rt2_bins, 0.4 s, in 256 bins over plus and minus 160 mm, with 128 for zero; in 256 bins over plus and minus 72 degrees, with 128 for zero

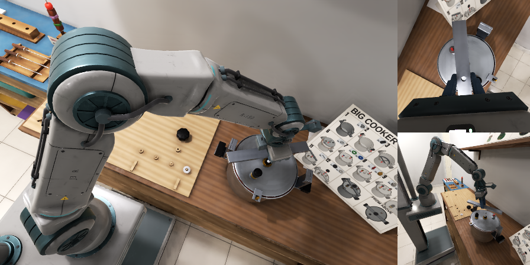R 435 -416 1045, 16 -24 -96, -85 -53 -1, 32. Base. Camera 100 -247 1626, 46 7 -88, 36 -93 11

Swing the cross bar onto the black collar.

0 136 108 120 128 128 114 255 128 128 128
